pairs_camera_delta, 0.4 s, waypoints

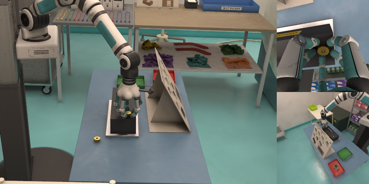R -46 92 1744, -4 89 46, -88 18 -43, 36, tips 0 -26 146, 25 -7 146, 15 22 145, -17 20 146, -24 -9 146. Base. Camera 1802, 4 -89 -45

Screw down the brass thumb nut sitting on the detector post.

position x=+0 y=+0 z=-1 rotation rx=+2.1 ry=-44.1 rz=-22.2 grip=-1 thumb thumb_x=+0 thumb_y=+0 thumb_z=+0 index index_x=-1 index_y=-2 index_z=+0 middle middle_x=+0 middle_y=-1 middle_z=+1 ring ring_x=+1 ring_y=+1 ring_z=+1 little little_x=-1 little_y=+1 little_z=+1 | base forward=+0 left=+0 turn_left=+0.0
